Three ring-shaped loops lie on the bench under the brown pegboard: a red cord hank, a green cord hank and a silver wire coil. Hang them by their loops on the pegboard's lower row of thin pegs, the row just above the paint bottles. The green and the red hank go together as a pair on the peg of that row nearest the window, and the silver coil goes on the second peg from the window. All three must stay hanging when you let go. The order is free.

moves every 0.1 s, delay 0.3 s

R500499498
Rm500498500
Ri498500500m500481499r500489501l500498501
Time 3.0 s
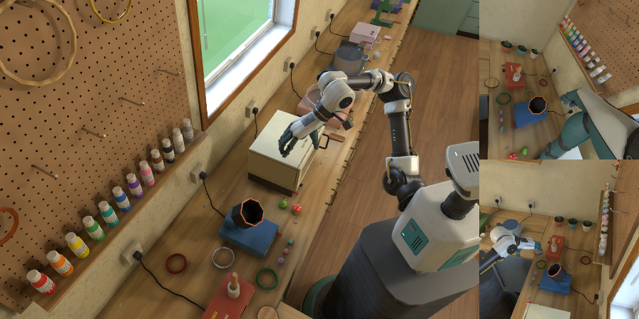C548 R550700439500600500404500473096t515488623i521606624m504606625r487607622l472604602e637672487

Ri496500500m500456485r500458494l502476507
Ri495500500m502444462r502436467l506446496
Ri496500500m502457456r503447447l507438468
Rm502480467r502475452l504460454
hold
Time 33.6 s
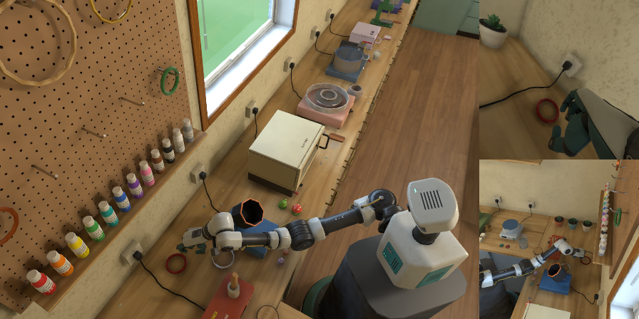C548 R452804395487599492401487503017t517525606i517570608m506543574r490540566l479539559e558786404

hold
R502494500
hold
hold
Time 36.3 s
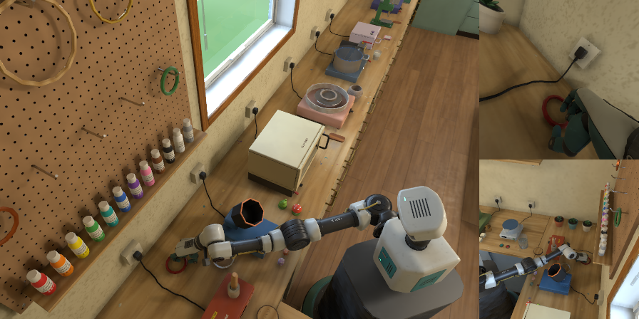C548 R442820393486599491401486503017t517525606i517570608m506543574r490540566l479539559e553780403

R505507500
R505511500
R503509500
R503507500
R503504500
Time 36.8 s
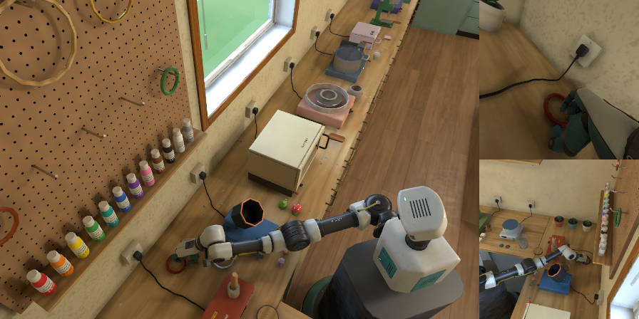C548 R443823394486599491401486503017t517525606i517570608m506543574r490540566l479539559e554783403

R503502500
hold
hold
R502501500t500504501i500495500
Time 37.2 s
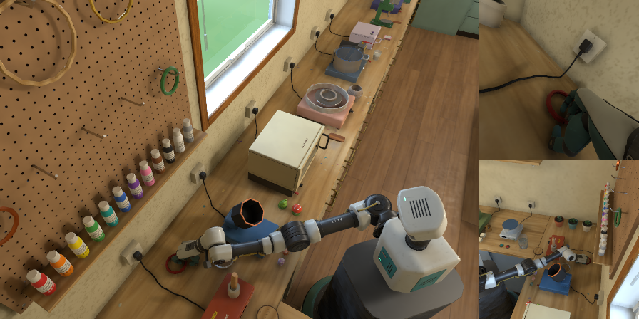C548 R443826394486599491401486503017t517525606i517570608m506543574r490540566l479539559e554783403

hold
R503502500i500495500
Rt501503500i501495500
Ri501495500
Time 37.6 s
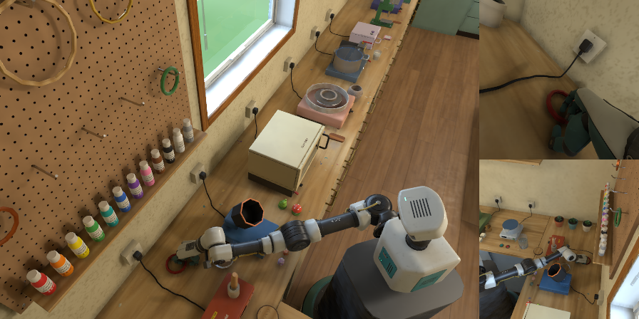C548 R443826394486599491401486503013t517527606i517566608m506543574r490540566l479539559e554782403

R502503499i500495500
Rt500502501i500495500
Rt500503501i500495500
Rt500504501i501495500
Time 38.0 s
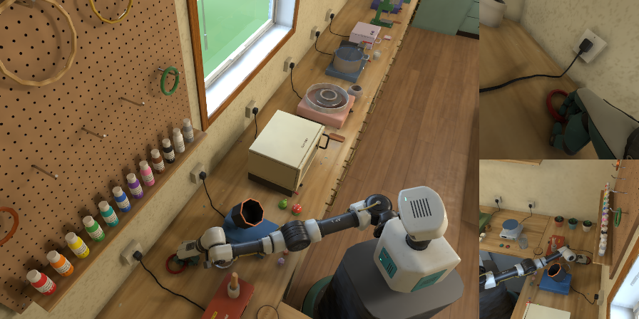C548 R443826394486599491401486503008t518530605i518561608m506543574r490540566l479539559e554783403

Rt500504501i501495500
R503502500t500500501i500499500
Rt501504498i501495496m500500499r500500499l500501499
Rt501510495i502489493m500500497r500500497l501500498
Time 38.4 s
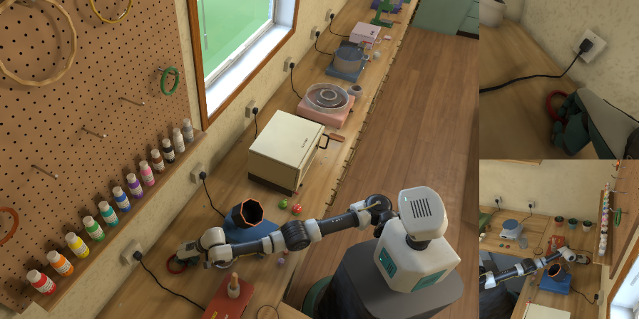C548 R443826394486599491401486503002t517533606i519556609m506543574r490540566l479539559e554782403

Rt502514493i503486490l501500497
Ri503487492m500500497r500500497l501501497
Rt501514493i503485491m500500497r500500497l501501497
Rt501513494m500500497r500500497
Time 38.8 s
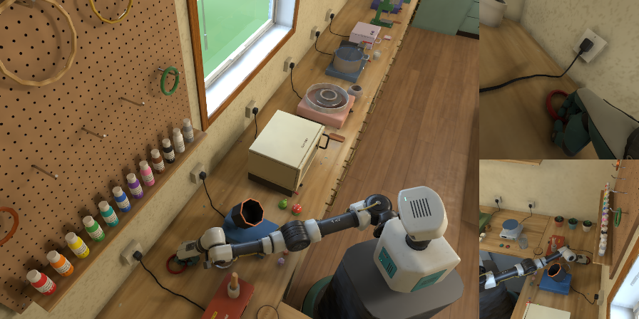C548 R443827394486599491401486503000t518535605i519555607m506543572r490540564l479539558e554783403

Rm500500497r500500497l500500498
R503500500m500500497r500500497l500500498
R504493499501500500500
R505484499501501501500m500500497r500501497l500501498
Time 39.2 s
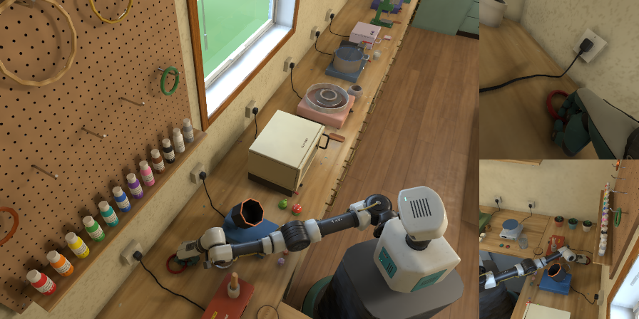C548 R443827394486599491401486503000t518535605i519555608m506544568r490540561l479540554e554783403

R508471498501501501500
R513462498
R519455499501500500500m500501498r500501499l500501499
R523454500
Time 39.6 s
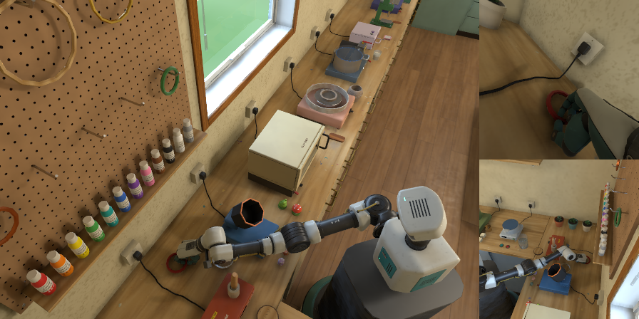C548 R444821394485599493401486504000t518535605i519555608m506544565r490541557l478541552e555787403

R523456502
R522460504m500501499r499501499
R520467504499499499500
R517473503
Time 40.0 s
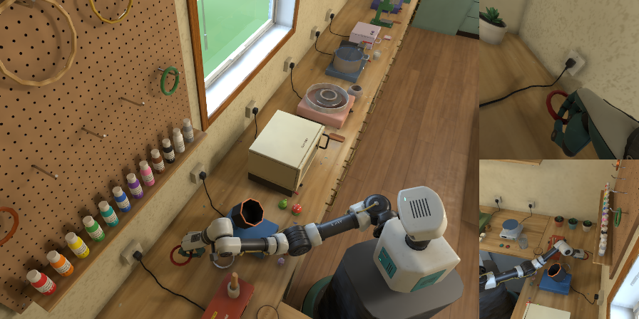C548 R452802394485599493401485504000t518535605i519555608m506545563r490542557l478542551e556791402

R513479503
R510484501
R506491500
hold
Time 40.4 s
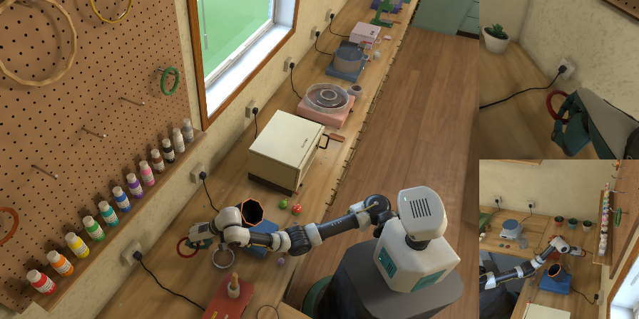C548 R459791396486599492401486503000t518535605i519555608m506545563r489542556l478542551e556791402

hold
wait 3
R500497499
hold
hold
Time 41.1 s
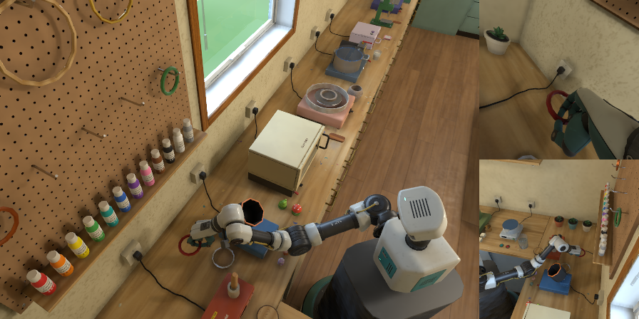C548 R460789396486599492401486503000t518535605i519555608m506545563r489542556l478542551e556791402

hold
R502497500
R502492500e501494502
R502486499499499501500e502486502
R502480499e504479502
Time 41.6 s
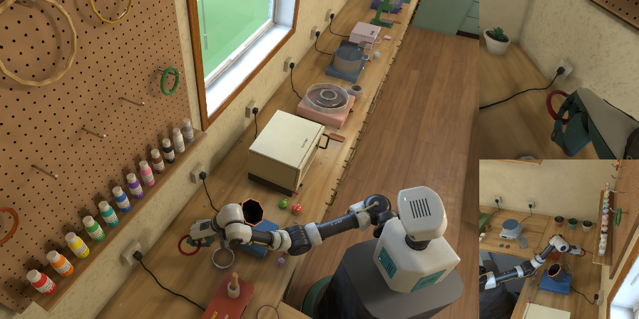C548 R460789396486599492401486503000t518535605i519555608m506545563r489542556l478542551e556790402

R503478500e504474502
R502475500e504470501
R501472499e503467501
R501475499e503470501
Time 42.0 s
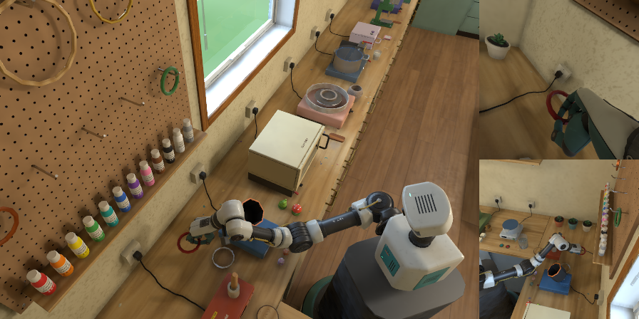C548 R460781396485599491401485503000t518535605i519555608m506545563r489542556l478542551e557783403

R501479499e504474501
R502481499e504476501
R502479499e504475501
R502480499e504475501
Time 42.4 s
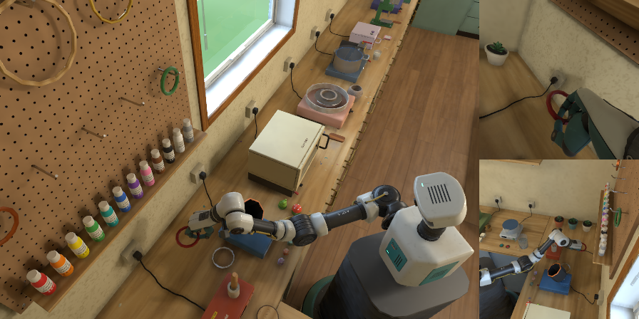C548 R460771396485599491401486503000t518535605i519555608m506545563r489542556l478542551e559770403

R501478499e504473501
R501479499e503474501
R501480499e503476501
R501481499e503476501
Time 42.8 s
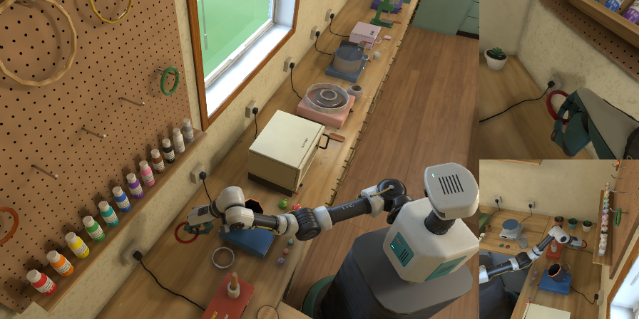C548 R460763396485599491401486503000t518535605i519555608m506545563r489542556l478542551e560759404

R502480500e503475501
R502479500e503474501
R502477499e502473501
R502478499e502473501
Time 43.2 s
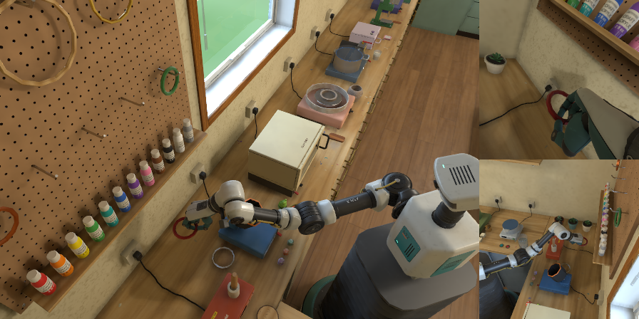C548 R460755396486599491401486503000t518535605i519555608m506545563r489542556l478542551e561749404

R501479499e502474501
R501480499e502474501
R501478499e502474501
R502477499e501474501
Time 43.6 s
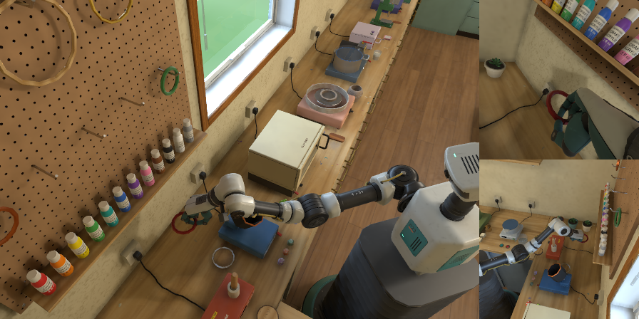C548 R460746396485599491401486503000t518535605i519555608m506545563r489542556l478542551e562737404

R502478499e501474501
R502479499e501474501
R502480499e501476501
R502484499e501480501
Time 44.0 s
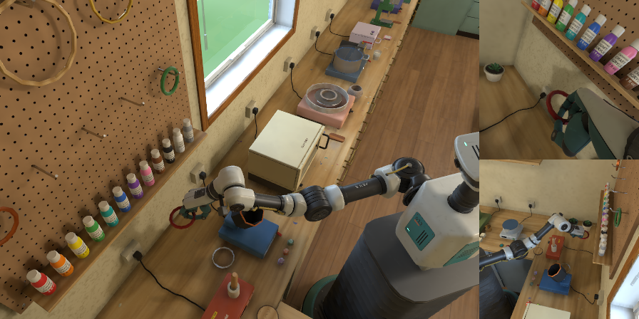C548 R460737396486599491401486503000t518535605i519555608m506545563r489542556l478542551e563727404

R502488499
hold
hold
R501496500
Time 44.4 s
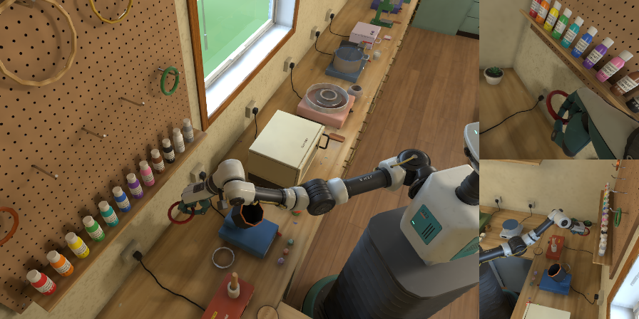C548 R460730396485599491401485503000t518535605i519555608m506545563r489542556l478542551e564719405

hold
hold
hold
R506493497503501501500
